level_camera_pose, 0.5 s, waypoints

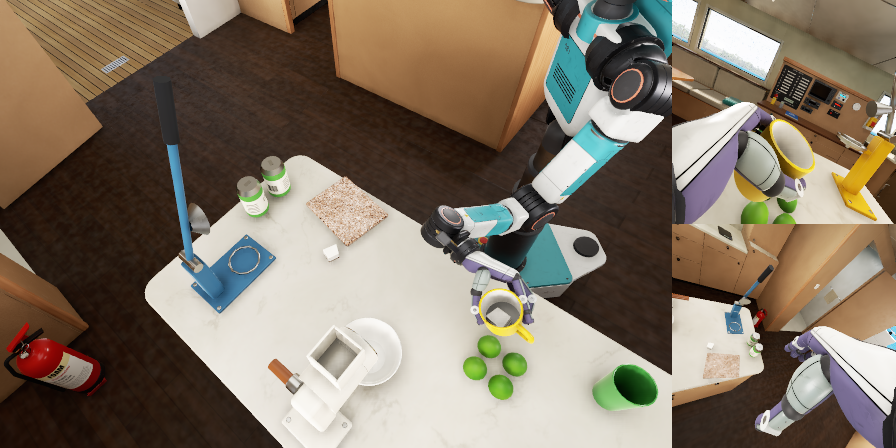R 134 298 769, 0 100 0, -100 0 -7, 93, tips 15 -10 122, 21 103 119, 4 105 123, -13 105 119, -28 101 98. L 248 767 274, -3 32 -95, -96 24 11, 69, tips 14 -6 123, 21 -92 122, 4 -86 123, -12 -88 120, -28 -88 104. Camera 918, -8 83 55, 100 10 0
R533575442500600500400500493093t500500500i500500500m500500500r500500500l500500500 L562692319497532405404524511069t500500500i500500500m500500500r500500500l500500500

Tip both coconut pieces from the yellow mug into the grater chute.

R534575442 L545682309474534410419543540053t504468495i500515502m500501500r500501500l499501501
